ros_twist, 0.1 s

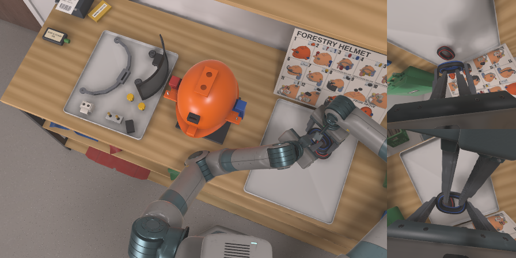R 603 -170 127, -6 1 -100, 54 84 -2, 96. L 581 -153 158, 55 -42 -72, 58 81 -2, 26. Base. Camera 47 28 1657, 28 15 -95, 32 -95 -6

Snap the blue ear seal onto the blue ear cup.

right_twist: {linear: {x: 0.000, y: 0.003, z: 0.000}, angular: {x: 0.00, y: 0.00, z: 0.00}}
right_gripper: {position: 0.092}
left_twist: {linear: {x: 0.051, y: -0.047, z: -0.070}, angular: {x: 0.00, y: 0.00, z: 0.00}}
left_gripper: {position: 0.026}
cmd_vel: {linear: {x: 0.000, y: 0.000}, angular: {z: 0.00}}
